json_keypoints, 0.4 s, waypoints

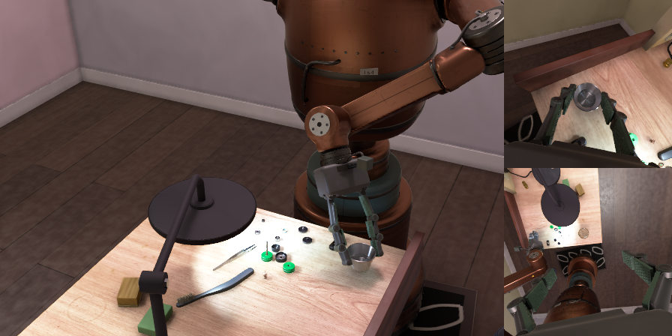R 588 -253 522, 0 0 -100, 0 -100 0, 138. L 694 137 56, 48 40 -78, 64 -77 0, 57. Camera 1690 277 883, -79 -29 -53, -33 94 -3
{"right": {"points": [587.9, -253.2, 641.9, 587.8, -174.0, 522.0, 587.5, -332.0, 521.7]}, "left": {"points": [636.5, 89.3, 150.6, 718.2, 107.2, 56.2, 668.9, 166.8, 56.5]}}

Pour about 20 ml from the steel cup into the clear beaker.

{"right": {"points": [587.3, -253.5, 642.0, 587.4, -174.3, 522.1, 587.1, -332.3, 521.9]}, "left": {"points": [637.3, 94.2, 132.0, 715.0, 117.3, 37.8, 673.5, 166.9, 38.0]}}
